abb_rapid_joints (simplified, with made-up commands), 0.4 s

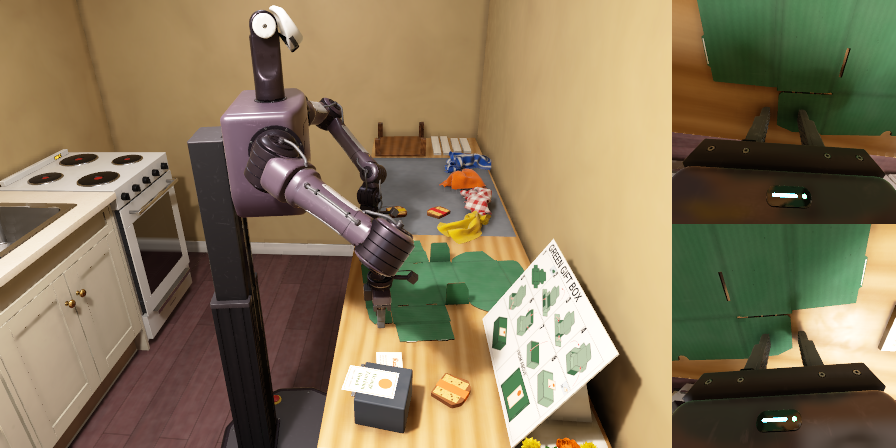R joints 64 37 -109 109 -58 -29 155, 310 -100 14, 0 8 -100, 1 -100 -8, 40. L joints 55 69 -100 112 -50 -23 125, 308 270 14, 0 -8 -100, 0 -100 8, 40. Torso joints 876. Base. Camera 215 -1198 870, -1 89 -45, 100 -1 -4
T_ROB_R: MoveAbsJ [63.7,37.1,-108.7,109.0,-57.5,-29.2,155.0], v10, fine, tool0;
T_ROB_R: g_MoveTo 39.7;
T_ROB_L: MoveAbsJ [54.8,68.7,-99.6,112.4,-50.4,-22.8,124.8], v10, fine, tool0;
T_ROB_L: g_MoveTo 39.6;
Set_torso [876.4];
Set_base [0.0,0.0,0.0];

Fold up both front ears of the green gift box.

T_ROB_R: MoveAbsJ [64.1,35.1,-109.3,108.0,-57.3,-28.6,156.2], v20, fine, tool0;
T_ROB_L: MoveAbsJ [54.6,67.2,-99.5,112.0,-50.5,-23.0,125.8], v20, fine, tool0;
T_ROB_L: g_MoveTo 39.9;
Set_torso [875.3];
